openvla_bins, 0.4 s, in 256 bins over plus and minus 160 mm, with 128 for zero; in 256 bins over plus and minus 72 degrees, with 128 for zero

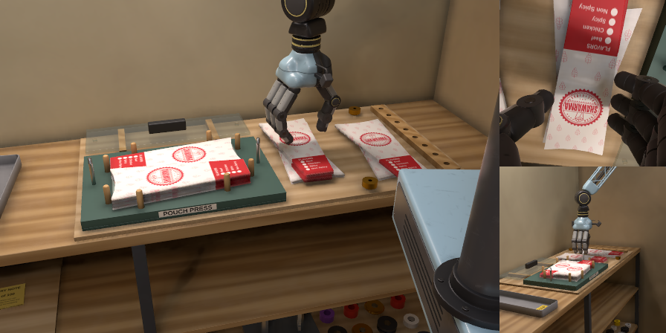R 118 -91 1184, 1 87 49, -94 17 -29, 71, tips 0 -48 175, 30 46 178, 0 46 178, -30 46 178. Camera 582, -1 -87 -49

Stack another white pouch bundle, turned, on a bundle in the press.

124 147 139 128 127 128 119 128 128 128 128 128 128 128 128 128 128 128 128
